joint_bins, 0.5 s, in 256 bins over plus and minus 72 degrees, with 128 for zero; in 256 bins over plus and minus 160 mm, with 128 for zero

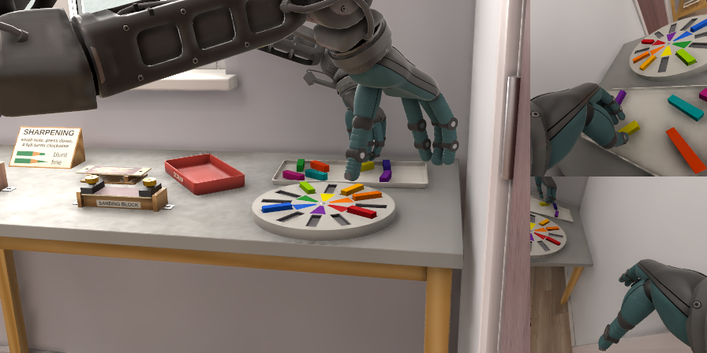R joints -48 31 32 144 49 -65 -9, 300 -353 217, 0 0 -100, 96 29 0, 96, tips 15 -12 123, 21 106 124, 4 106 125, -13 107 122. L joints 38 43 -57 67 97 -54 -75, 536 270 43, 0 0 -100, -27 96 0, 23, tips 15 -28 125, 24 -65 125, 7 -66 126, -10 -40 66. Torso joints 532. Base. Camera -27 -1016 428, 25 92 -30, 96 -27 -4

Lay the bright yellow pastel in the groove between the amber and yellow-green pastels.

128 128 128 128 128 128 128 255 128 128 128 128 128 128 128 128 128 128 128 128 127 124 128 121 129 129 123 30 128 123 128 128 132 128 128 132 128 128 128 128 128 128 128 128
